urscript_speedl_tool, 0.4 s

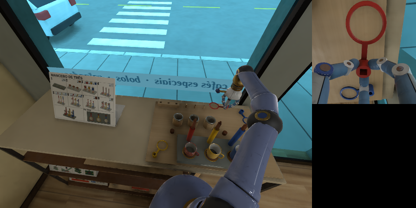R 456 621 590, 1 100 1, 66 -2 75, 18, tips 0 -18 145, 14 8 145, -15 9 144. Base. Camera 699, 0 72 70, 100 0 0

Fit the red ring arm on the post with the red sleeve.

speedl(in_tool([-0.006, -0.063, -0.218, 0.02, 0.00, -0.13]), a=5)
rq_move(249)
set_thumb([0.000, 0.000, 0.000])
set_index([0.000, 0.000, 0.000])
set_middle([0.000, 0.000, 0.000])
set_base([0.000, 0.000, 0.000])
